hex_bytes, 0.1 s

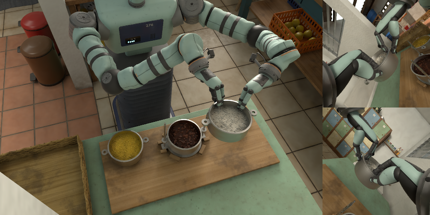R 176 660 482, 23 87 -43, 40 -49 -77, 0, tips 13 35 105, 20 46 106, 4 46 105. L 249 660 470, -32 88 -36, 59 48 64, 0, tips 12 -33 104, 15 -43 105, 3 -44 105. Base. Camera 1752, 0 82 58, 100 0 0

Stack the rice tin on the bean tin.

73872B7947FF80C7FAFE58008008008008008008008008009237AC8307FD7F37F6FFF800800800800800800800800800800800800
